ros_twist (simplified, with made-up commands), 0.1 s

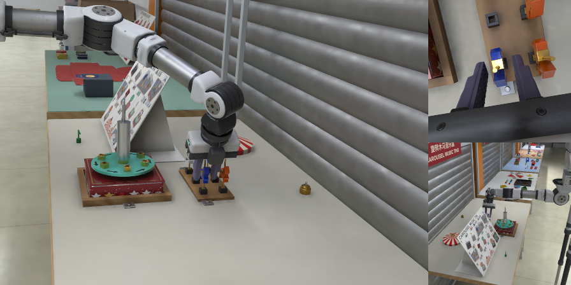R 824 -143 60, 0 42 -91, 100 2 0, 32. Base. Camera 496 -1214 509, 29 90 -31, 96 -28 7

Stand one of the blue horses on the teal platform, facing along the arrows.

twist: {linear: {x: 0.000, y: 0.000, z: 0.000}, angular: {x: 0.00, y: 0.00, z: 0.00}}
gripper: {position: 0.000}
cmd_vel: {linear: {x: 0.000, y: 0.000}, angular: {z: 0.00}}
